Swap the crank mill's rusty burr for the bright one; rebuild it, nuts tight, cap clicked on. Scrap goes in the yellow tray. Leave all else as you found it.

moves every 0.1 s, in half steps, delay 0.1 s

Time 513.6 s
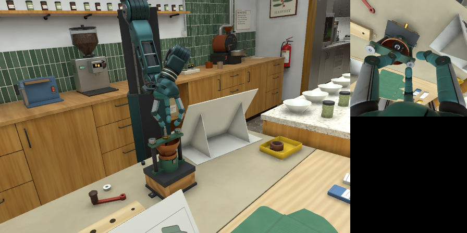C519 R485573450500600499583500556041t500471652i525514653m475514652e473547513

R405544515502494500500
R407552511500492502500i501500500
R410558501500492502500
R413560490500492502500
R414562480500492500500
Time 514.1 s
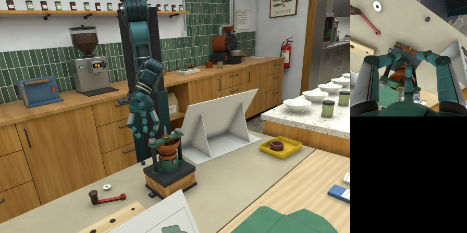C519 R463585452500600500579500561041t500471652i525515653m475514652e463550524

R415562474498490500500
R417562470498490500500
R418562466498492502500
R420562462498492502500
R422560461498492502500
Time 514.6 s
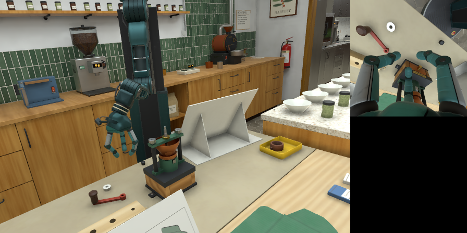C519 R440602444501600501574499568042t500470652i526515653m475514652e459550521

R430558465498494500500
R443554469498496500500
R460544480498496502500
R477534488
R491518495
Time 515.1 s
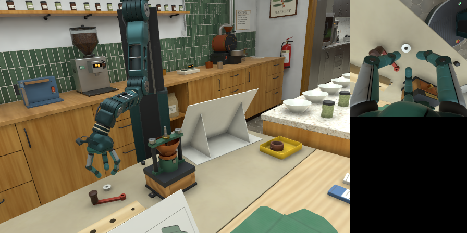C519 R427615438500600501571499571042t500470652i526515653m475514652e455548514

hold
hold
hold
R500516500
R500534500
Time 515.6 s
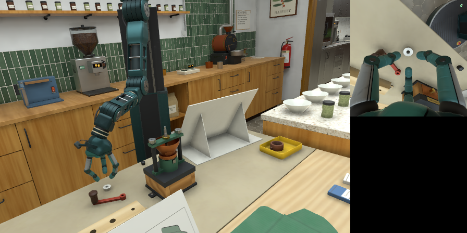C519 R426617438500600500571500571042t500470652i526515653m475514652e455548513

R500546500
R500550498
R502544500
R500530500
R500514500
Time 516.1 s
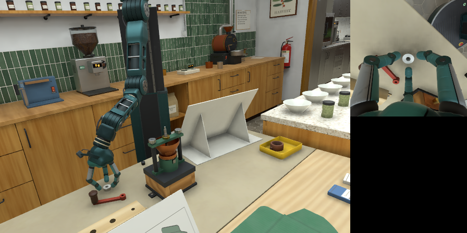C519 R426627438500600500571500571042t500470652i526515653m475514652e454547510

R500504500
hold
hold
R500500500t500504500i495497500m504498500
hold
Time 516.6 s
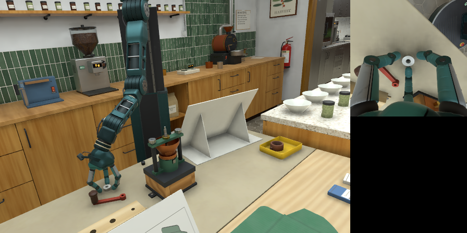C519 R426628438500600500571500571040t500471652i525514653m476514652e454547510

Rt500504500i495497500m504498500
Rt500504500i495497500m504498500
Rt500504500i495497500m504498500
Rt500504500i495497500m504498500
Rt500502500i499499499m502499500
